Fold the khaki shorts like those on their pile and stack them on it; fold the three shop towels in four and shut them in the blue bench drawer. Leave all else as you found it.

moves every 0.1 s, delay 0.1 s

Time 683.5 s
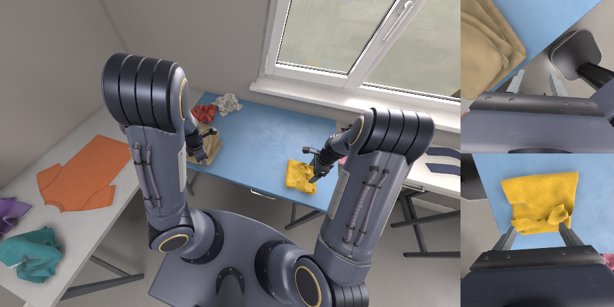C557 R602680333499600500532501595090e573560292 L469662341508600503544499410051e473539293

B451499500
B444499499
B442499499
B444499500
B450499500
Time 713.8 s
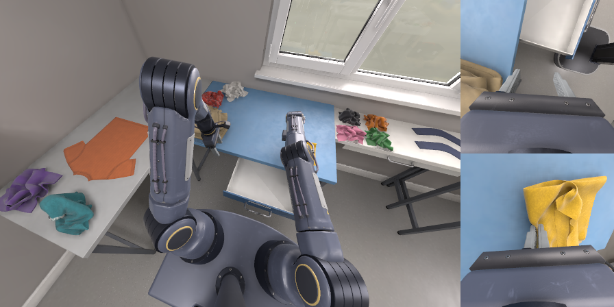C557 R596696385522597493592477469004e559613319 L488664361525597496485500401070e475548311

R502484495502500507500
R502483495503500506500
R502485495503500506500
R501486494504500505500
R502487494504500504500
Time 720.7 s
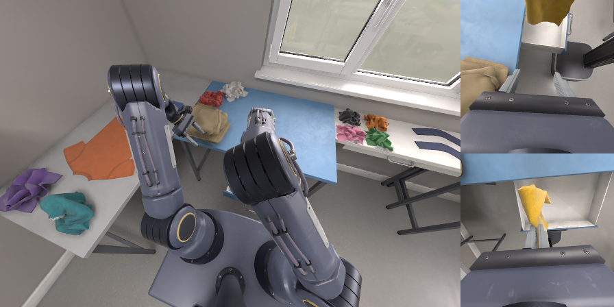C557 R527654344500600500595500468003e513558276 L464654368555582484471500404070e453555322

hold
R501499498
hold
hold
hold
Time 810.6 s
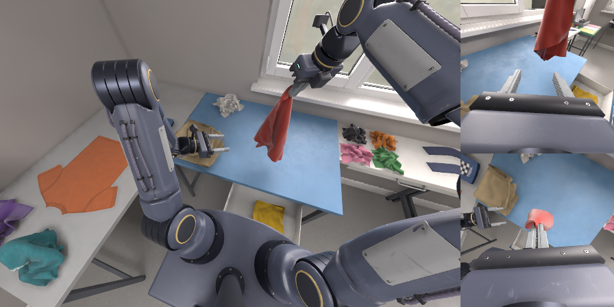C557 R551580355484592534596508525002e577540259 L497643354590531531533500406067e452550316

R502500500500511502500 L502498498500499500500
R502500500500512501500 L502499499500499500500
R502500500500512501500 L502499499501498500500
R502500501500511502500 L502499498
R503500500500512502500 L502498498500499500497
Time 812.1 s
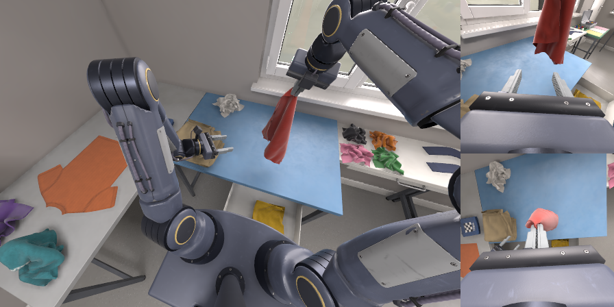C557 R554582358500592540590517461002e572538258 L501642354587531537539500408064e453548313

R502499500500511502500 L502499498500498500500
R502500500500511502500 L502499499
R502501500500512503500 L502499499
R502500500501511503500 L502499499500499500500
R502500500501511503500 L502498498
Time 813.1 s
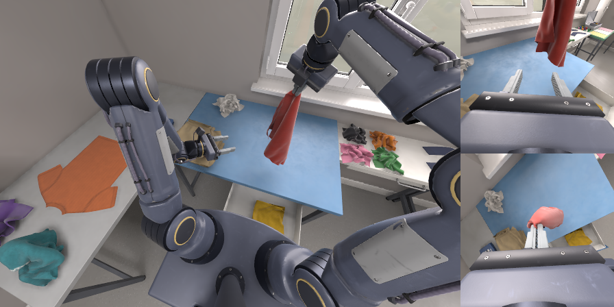C557 R556582359508592539566525429002e569538260 L503642353586531541543500410061e454547312

R502500500501511503500 L502499499
R502500500501512503500 L503499499500499500500
R502500500501512504500 L503499499
R502500500501511504500 L502499498500499500500
R502499500502511503500 L502499497
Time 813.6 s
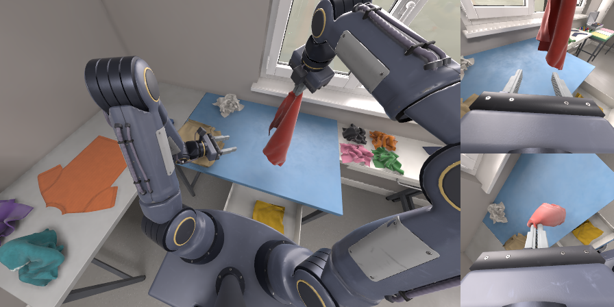C557 R557582360511592539546530416002e567538261 L504642353585531542545500411061e454547312

R502499500502512503500 L502499498500499500500
R502500500502512503500 L502498499
R502500501502512503500 L502498499500499500500
R502500501502512503500 L502499498
R502500500502511503500 L502499498501499500500
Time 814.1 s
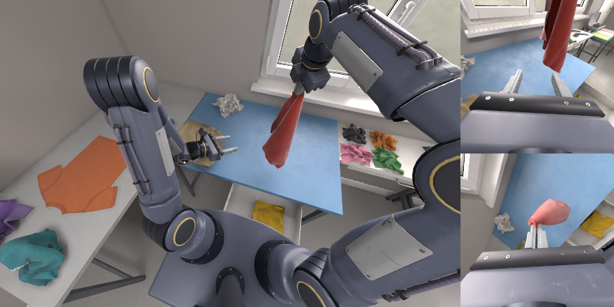C557 R558583361514591539525535410002e565538262 L505641352585531544546499411061e454546311

R501499499502506502500
R501499499501502501500
hold
hold
hold
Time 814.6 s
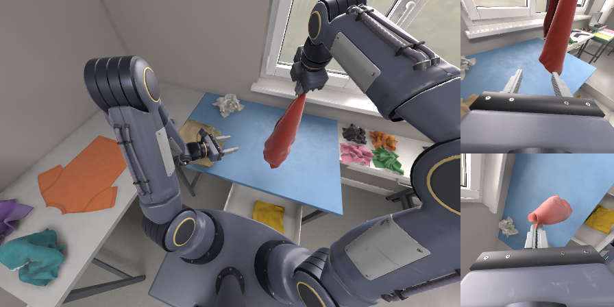C557 R558583361515591540518537409002e565538262 L506641352584531544547500411061e455546311

hold
R500499498
hold
hold
hold
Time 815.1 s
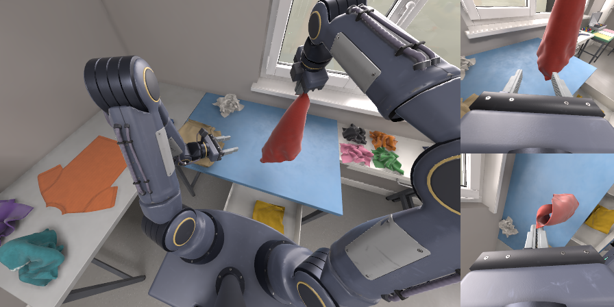C557 R558583361515591540519537409002e565538262 L506641352584531544547500411061e455546311

hold
hold
hold
hold
hold
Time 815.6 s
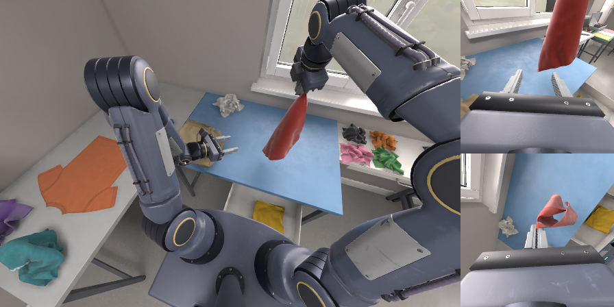C557 R558583361515591540519537409002e565538262 L506641352584531544547500411061e455546311

hold
hold
hold
hold
hold
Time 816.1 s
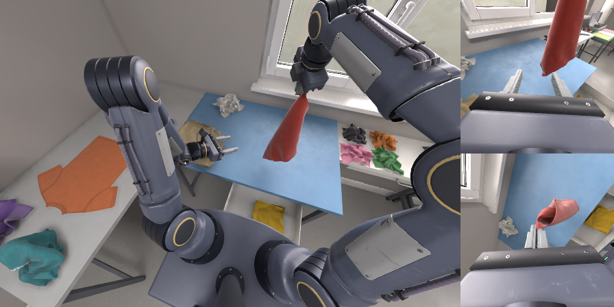C557 R558583361515591540519537409002e565538262 L506641352584531544547500411061e455546311

hold
hold
hold
hold
hold
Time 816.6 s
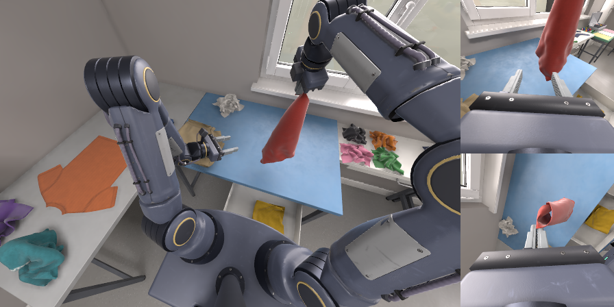C557 R558583361515591540519537409002e565538262 L506641352584531544547500411061e455546311

hold
hold
hold
hold
hold
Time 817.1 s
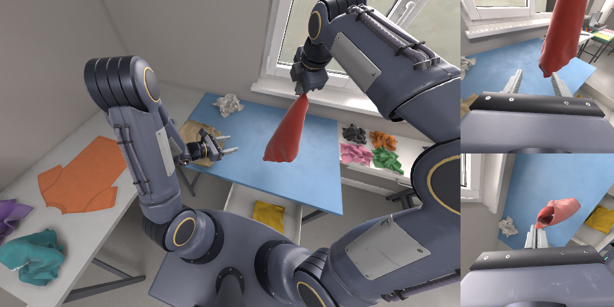C557 R558583361515591540519537409002e565538262 L506641352584531544547500411061e455546311

hold
hold
hold
hold
hold
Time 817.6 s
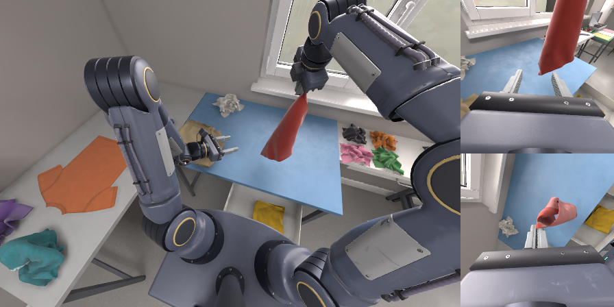C557 R558583361515591540519537409002e565538262 L506641352584531544547500411061e455546311

hold
hold
hold
hold
hold
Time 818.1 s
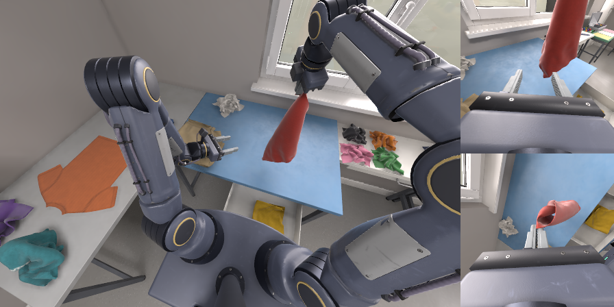C557 R558583361515591540519537409002e565538262 L506641352584531544547500411061e455546311

hold
hold
hold
hold
hold
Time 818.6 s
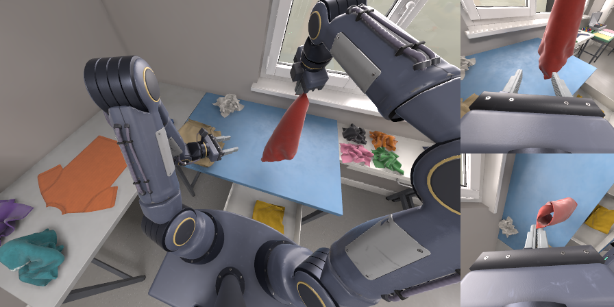C557 R558583361515591540519537409002e565538262 L506641352584531544547500411061e455546311

hold
hold
hold
hold
hold
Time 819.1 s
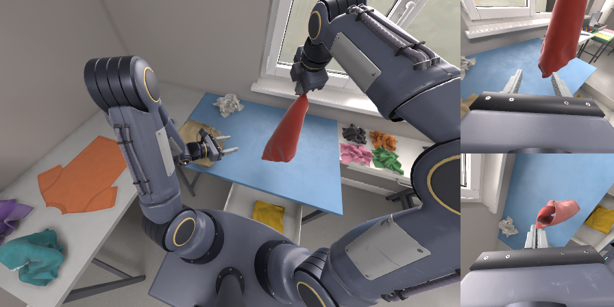C557 R558583361515591540519537409002e565538262 L506641352584531544547500411061e455546311

hold
hold
hold
hold
hold
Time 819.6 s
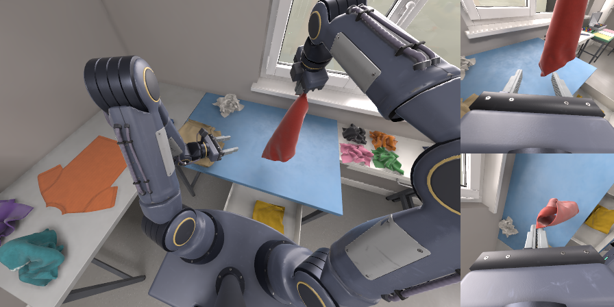C557 R558583361515591540519537409002e565538262 L506641352584531544547500411061e455546311

hold
hold
hold
hold
hold
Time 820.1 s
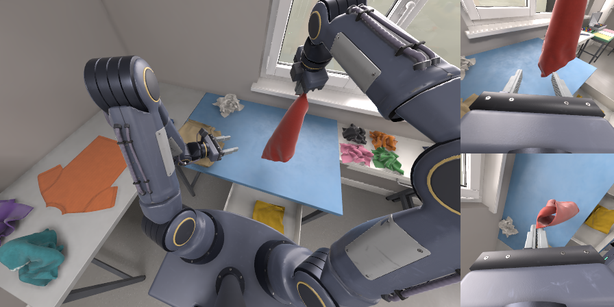C557 R558583361515591540519537409002e565538262 L506641352584531544547500411061e455546311

hold
hold
hold
hold
hold
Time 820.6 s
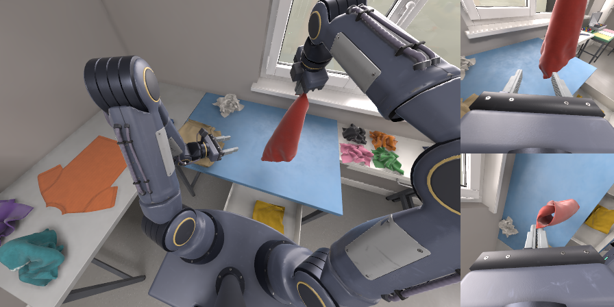C557 R558583361515591540519537409002e565538262 L506641352584531544547500411061e455546311

hold
hold
hold
hold
hold
hold
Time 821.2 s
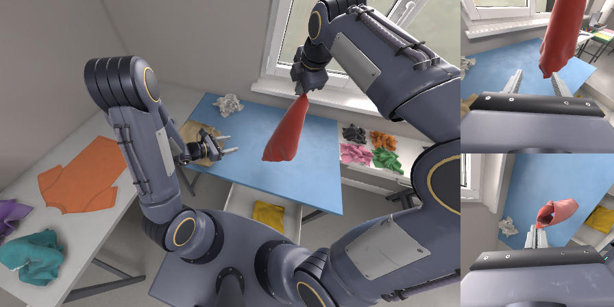C557 R558583361515591540519537409002e565538262 L506641352584531544547500411061e455546311

hold
hold
hold
hold
hold
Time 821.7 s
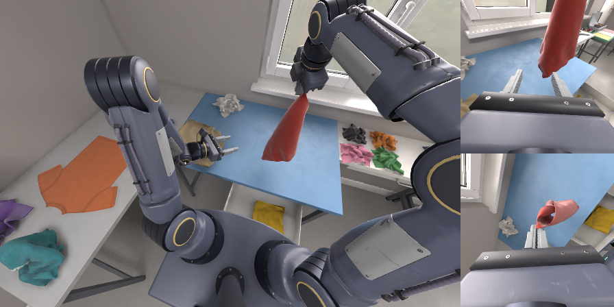C557 R558583361515591540519537409002e565538262 L506641352584531544547500411061e455546311

hold
hold
hold
hold
hold
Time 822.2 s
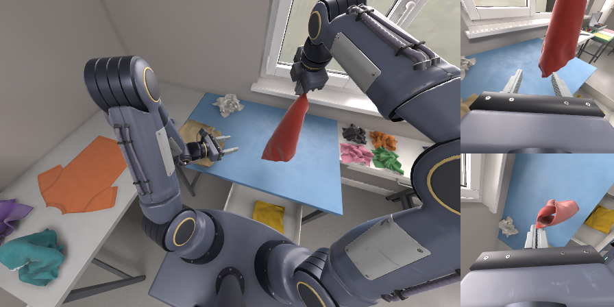C557 R558583361515591540519537409002e565538262 L506641352584531544547500411061e455546311

hold
hold
hold
hold
hold
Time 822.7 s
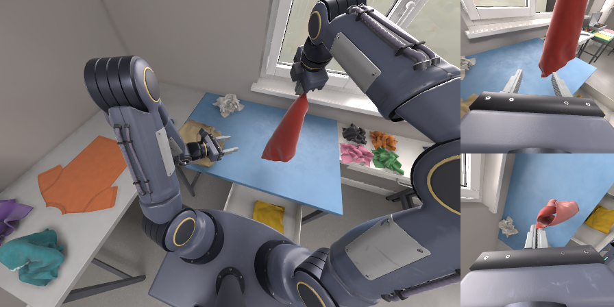C557 R558583361515591540519537409002e565538262 L506641352584531544547500411061e455546311

R500500499499497500500
R500500499499495499500
R500499499499494499500
R500498498499493500500
R500499499499493500500
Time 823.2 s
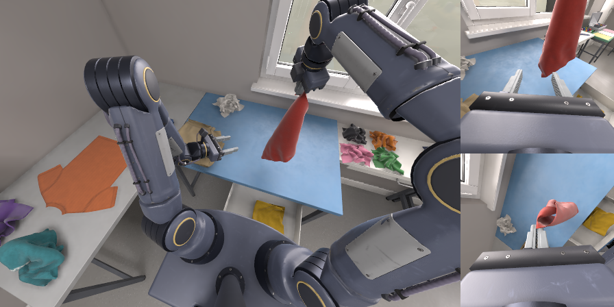C557 R558583361513591539524535410002e566539262 L506641352584531544547500411061e455546311

R500499499499493499500
R500499499499493499500
R500499499499494499500
R501500499499494499500
R500500499499493499500
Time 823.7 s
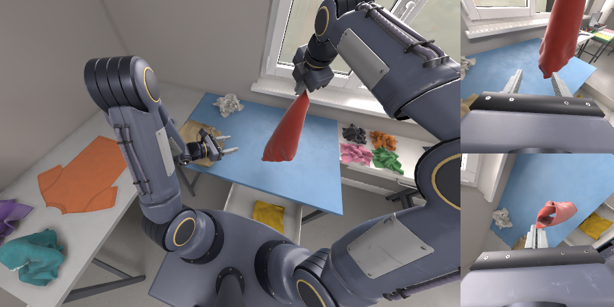C557 R558583361509592539536533413002e567539262 L506641352584531544547500411061e455546311

R500499499499493500500
R500499499499493500500
R501499499499493499500
R500499498499493499500
R500499498499493499500
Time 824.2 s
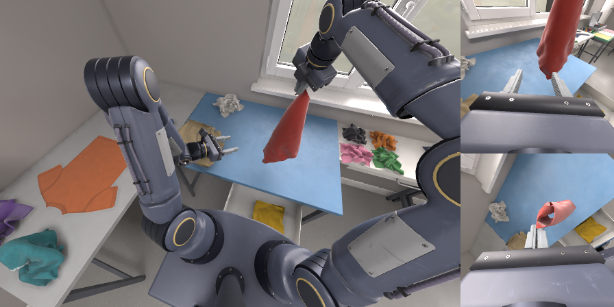C557 R558583362505593538549530418002e569539263 L506641352584531544547500411061e455546311

R501499499499494499500
R500500499499494499500
R500500499499493499500
R500499499499493499500
R500499499499493499500
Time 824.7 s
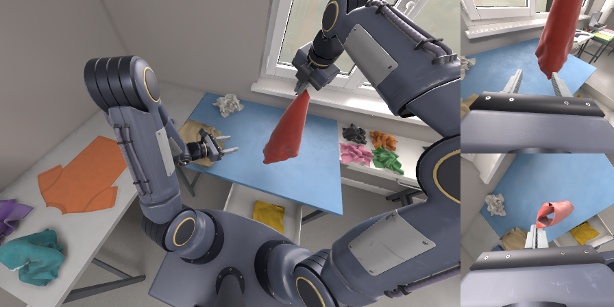C557 R558583362503593536558528424002e570540264 L506641352584531544547500411061e455546311

R500499499499493499500
R501499499499494499500
R500499499500494499500
R500499499500493499500
R500499498499493498500
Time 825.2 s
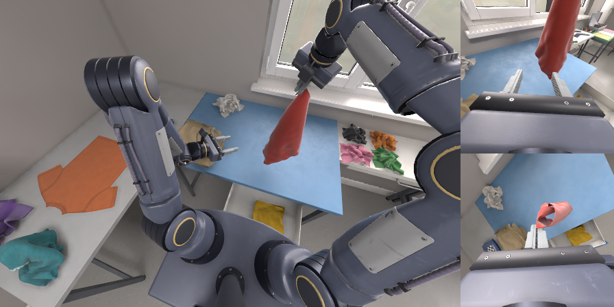C557 R558583362500594535567526431002e570540265 L506641352584531544547500411061e455546311

R501499498499493498500
R500499499500493499500
R500499499500493499500
R500499499499494499500
R500499499499494499500
